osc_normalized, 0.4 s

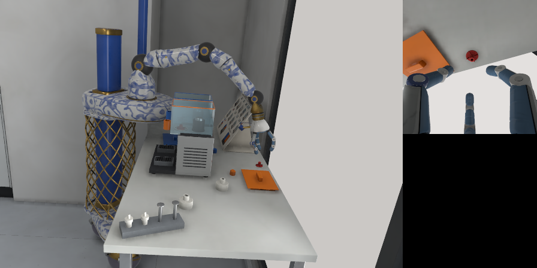R 710 110 813, 28 -1 -96, 37 92 10, 70, tips 0 -43 147, 37 21 146, -37 21 146. Base. Camera 1056 -1322 1349, -41 86 -32, 89 45 9

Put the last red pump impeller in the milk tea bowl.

[-0.006, 0.003, -0.033, 0.000, 0.000, 0.000, 0.12, 0.000, 0.038, 0.000, -0.035, -0.022, 0.000, 0.032, -0.013, 0.000, 0.000, 0.000, 0.000]
